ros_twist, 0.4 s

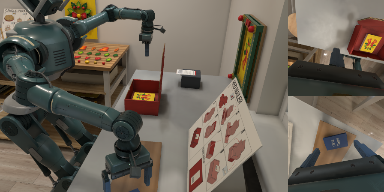R 543 -538 852, 0 -1 -100, -79 -62 1, 110. L 453 326 972, 0 -1 -100, 4 -100 1, 0. Base. Camera 667 -1046 1408, -14 88 -45, 99 17 2

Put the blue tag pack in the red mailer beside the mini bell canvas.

right_twist: {linear: {x: 0.000, y: -0.001, z: -0.073}, angular: {x: 0.00, y: 0.00, z: 0.00}}
right_gripper: {position: 0.107}
left_twist: {linear: {x: 0.000, y: 0.000, z: 0.000}, angular: {x: 0.00, y: 0.00, z: 0.00}}
left_gripper: {position: 0.000}
cmd_vel: {linear: {x: 0.000, y: 0.000}, angular: {z: 0.000}}
